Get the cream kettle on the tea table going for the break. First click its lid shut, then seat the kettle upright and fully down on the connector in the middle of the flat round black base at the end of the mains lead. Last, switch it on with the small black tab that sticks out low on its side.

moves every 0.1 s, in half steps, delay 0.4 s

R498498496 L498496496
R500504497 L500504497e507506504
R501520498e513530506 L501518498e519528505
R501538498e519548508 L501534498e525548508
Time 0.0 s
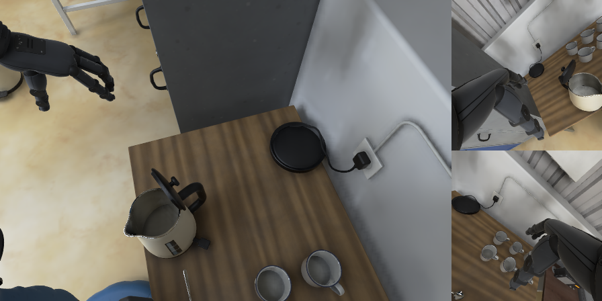C563 R512609238500600500596500528096t517487622i529606624m506607625r482607621e491582154 L431612334500600500404500472096t517513622i529394623m506393625r482393621e363625343

R501548498e523556506 L501544498e529558509
R500546497e520552504 L500546497e520556507
R495540496e517548504 L497542495500500500500e510550503
R494530495e515546507 L494532495e509540502
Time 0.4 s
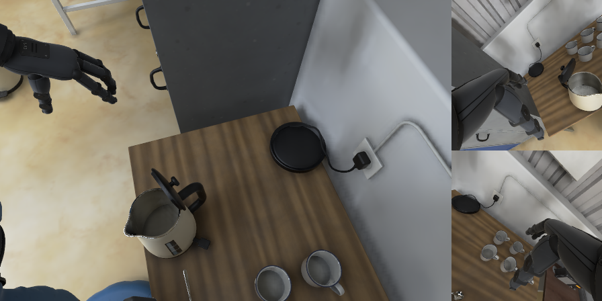C563 R512614238500600500596500528096t517487622i529606624m506607625r482607621e493588155 L432617334500600500404500472096t517513622i529394623m506393625r482393621e366630344

R494514495e511534509 L493516496e509524502
R495500496 L495500496501500498500
L495494496
hold
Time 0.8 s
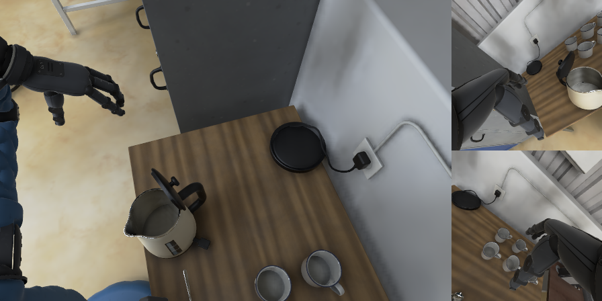C563 R512624238500600500596500528096t517487622i529606624m506607625r482607621e497599156 L432627334500600499404499472096t517513622i529394623m506393625r482393621e369642345

hold
hold
Lt505497501i500497499m500499500
Lt534477502i501491496m500492499r500497499
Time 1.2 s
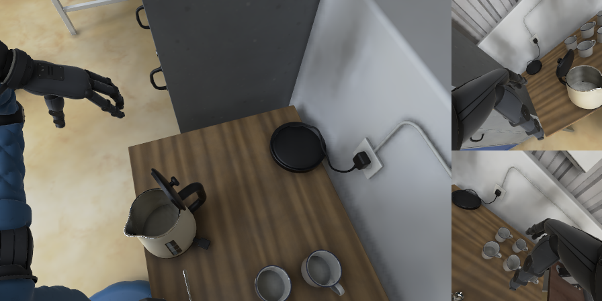C563 R511624238500600500596500528096t517487622i529606624m506607625r482607621e498600156 L431627334500600500404500472096t517513622i529394623m506393625r482393621e369643345

Lt557447490i503476486m500481496r499488495
Lt553421469i504469477m500463484r498476488
Lt516412454i503472476m500465480r497473484
Lt487434462i502485485m500481487r498477482
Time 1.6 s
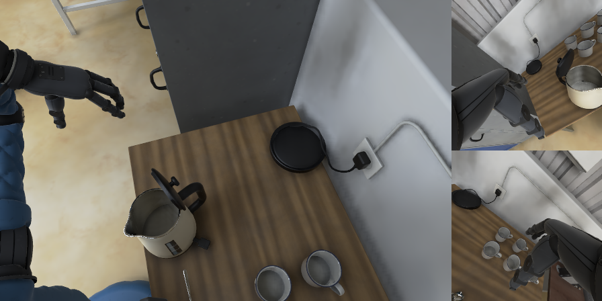C563 R512624238500600500596500528096t517487622i529606624m506607625r482607621e498600156 L431627334500600500404500472096t539501625i530388621m506388624r482391620e369643345

Lt478465480m500491491r499487488
Lt488489495i500498497
Lt496498500i498515509m500507505r500502501
Lt501502502i496539512m500532516r502520513
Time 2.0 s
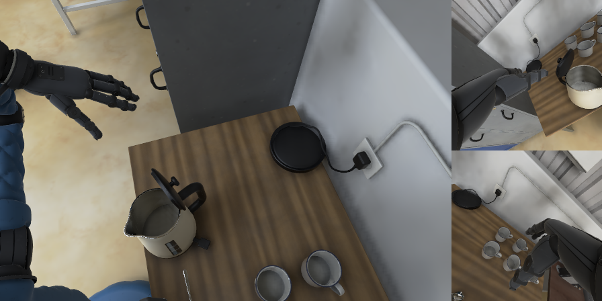C563 R512624238500600500596500528096t517487622i529606624m506607625r482607621e498600156 L431627334500600500404500472039t575411581i533360600m506352606r479363604e369643345

Lt501503503i495551505m500554512r504544514
Lt502503503i496539495m500548500r505549504
Lt503504502m500530494r503539494
Lr502521493
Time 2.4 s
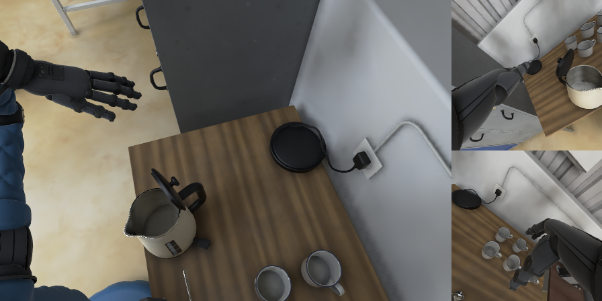C563 R512624238500600500596500528096t517487622i529606623m506607625r482607621e498600156 L431627334500600500404500472014t563400576i531378611m506361612r479364604e369643345

Li500503498m500507497
hold
L500498497
L504496495498500499500
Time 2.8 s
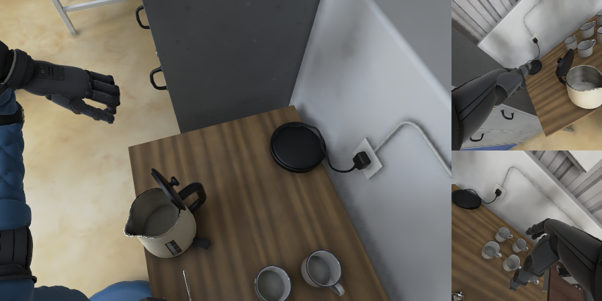C563 R512624238500600500596500528096t517487622i529606624m506607625r482607621e498600156 L431627334500600500404500472000t566405579i527417606m506412613r484419606e369643345

L511494496498498496500
L521492497497496495500
L529492496496496492500
L537490497493494489500
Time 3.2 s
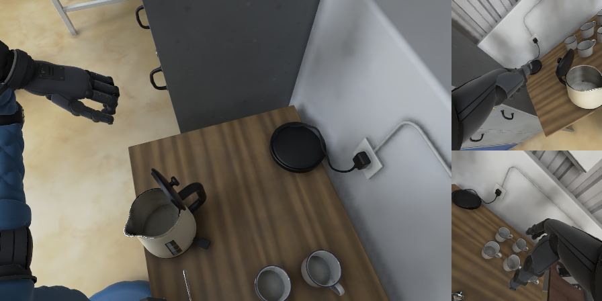C563 R512624238500600500596500528096t517487622i529606624m506607625r482607621e498600156 L432627334501600499404500472000t567405579i527419605m506415611r484421606e369643345

L545488496492494485500
L554486495491492482500
L561484496490490481500
L566482495488490480500
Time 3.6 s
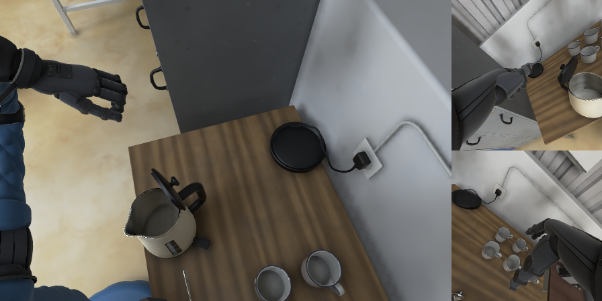C563 R512624238500600500596500528096t517487622i529606623m506607625r482607621e498600156 L440626334508600495406506468000t567405579i527419605m506415611r484421606e371642345

L572480495487490478500
L576478493486490476500
L582478493486490473500
L583476494485490472500
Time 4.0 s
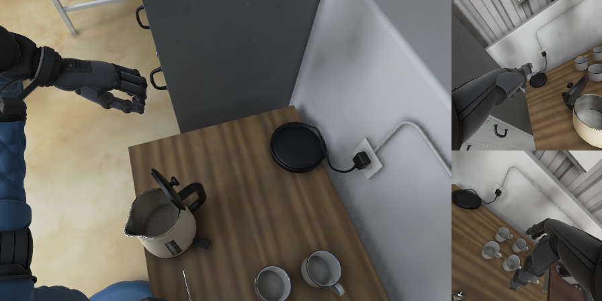C563 R512624238500600500596500528096t517487622i529606624m506607625r482607621e498600156 L452623333520597489409515461000t567405579i527419605m506415611r484421606e373639346

L585476492483490470500
L585476492483492470500e520482501
L583476491482494469500e517480498
L580474488483494467500e515478497
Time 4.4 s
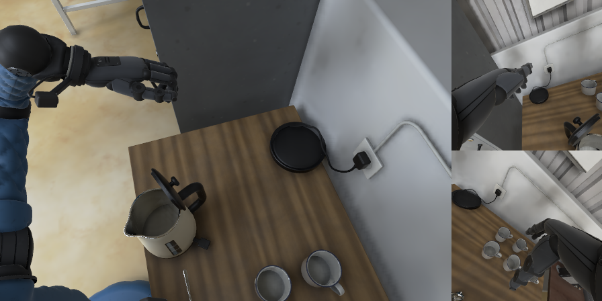C563 R512624238500600500596500528096t517487622i529606624m506607625r482607621e498600156 L471618332539590481416526453000t567405579i527419605m506415611r484421606e377636347

L577476489483496467500e517476498
L573476488483500467500e517478498
L567480483483504467500e515474497
L558482481482506469500e518476497
